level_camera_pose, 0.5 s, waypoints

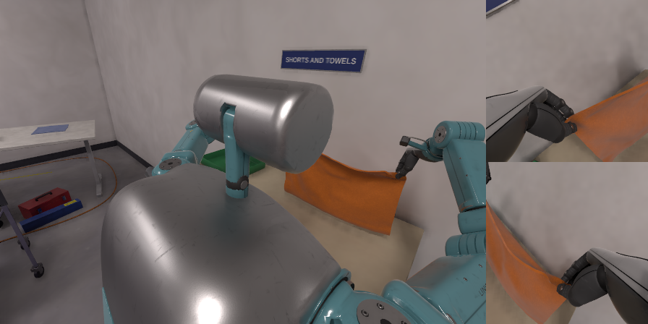R 509 326 619, -14 97 19, 48 -10 87, 0, tips 18 43 122, 19 59 125, 3 56 124. L 217 315 925, 21 97 -10, -76 10 -64, 0, tips 16 -42 123, 25 -54 125, 5 -51 124. Base. Camera 1438, 1 42 91, 100 -2 0
R627581405486597519548490587000t500500500i500500500m500500500 L554579481521597490424510436000t500500500i500500500m500500500 B500500500

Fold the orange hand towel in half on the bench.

R626583403487597519549490587000t500520490i501481492m501493496 L553580480521597490424510435000t502475488i495518491m500507496
